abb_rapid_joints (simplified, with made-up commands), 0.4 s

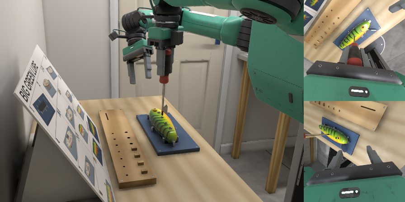R joints 102 66 -97 116 -64 68 -164, 514 -240 111, 0 50 -86, 50 -75 -44, 70. L joints 113 12 -94 100 112 -87 35, 487 -59 183, 0 0 -100, -78 -62 0, 29. Torso joints 570. Base. Camera 747 725 387, -26 -90 -34, -96 27 3
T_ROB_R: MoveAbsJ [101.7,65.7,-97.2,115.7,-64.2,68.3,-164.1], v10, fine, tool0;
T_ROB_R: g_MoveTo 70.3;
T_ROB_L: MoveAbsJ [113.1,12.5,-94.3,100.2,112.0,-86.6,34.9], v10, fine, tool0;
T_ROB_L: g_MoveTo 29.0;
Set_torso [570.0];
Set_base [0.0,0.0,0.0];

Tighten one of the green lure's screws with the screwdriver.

T_ROB_R: MoveAbsJ [101.6,65.7,-97.2,115.7,-64.3,68.3,-164.1], v10, fine, tool0;
T_ROB_L: MoveAbsJ [118.9,11.4,-100.7,100.2,116.9,-81.0,88.1], v80, fine, tool0;
T_ROB_L: g_MoveTo 18.7;
